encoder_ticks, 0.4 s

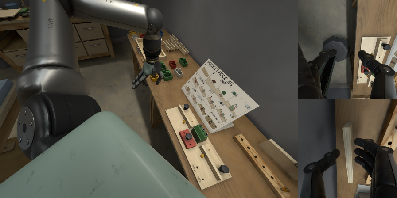R joints 85 42 -105 50 -69 5 -57, 656 -459 113, 10 -4 -99, -92 38 -11, 30, tips 0 -25 145, 23 23 147, 0 23 147, -23 23 147. L joints 132 58 -134 117 -74 15 -73, 463 343 276, 1 0 -100, 80 -60 1, 44, tips 0 32 145, 23 -100 132, 0 -30 146, -23 -103 129. Torso joints 854. Base. Head 42 53. Camera 111 49 732, 45 40 -80, 67 -75 0
3016,2521,856,2615,1268,2106,1404,30,0,-25,145,23,23,147,0,23,147,-23,23,147,3555,2704,519,3383,1211,2219,1217,44,0,32,145,23,-100,132,0,-30,146,-23,-103,129,854,0,0,2048,2523,2647

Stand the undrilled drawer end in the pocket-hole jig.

3011,2518,855,2607,1273,2108,1400,31,0,-25,145,23,23,147,0,23,147,-23,23,147,3555,2703,519,3382,1211,2219,1216,45,0,32,145,23,-103,128,0,-30,146,-23,-103,128,854,0,0,2048,2522,2647
